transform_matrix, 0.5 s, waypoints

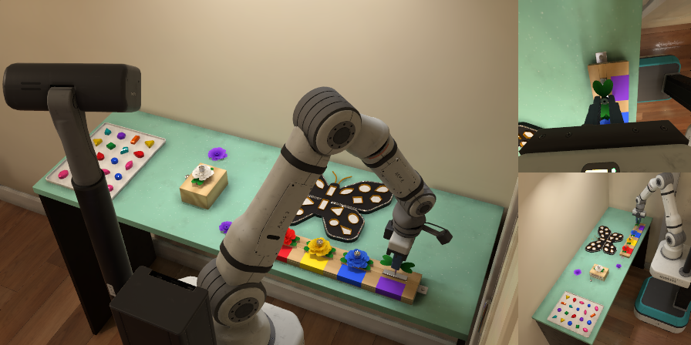R 413 -252 75, 0 8 -100, -100 2 0, 14. Base. Camera -612 -449 1267, 66 36 -66, 44 -90 -5
matrix: -0.017 -1.000 0.000 0.413 -0.997 0.017 0.081 -0.252 -0.081 0.002 -0.997 0.075; gripper: 0.014
base: 0.000 0.000 0.000

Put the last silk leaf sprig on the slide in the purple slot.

matrix: -0.008 -1.000 -0.001 0.413 -0.997 0.008 0.081 -0.251 -0.081 0.002 -0.997 0.067; gripper: 0.007
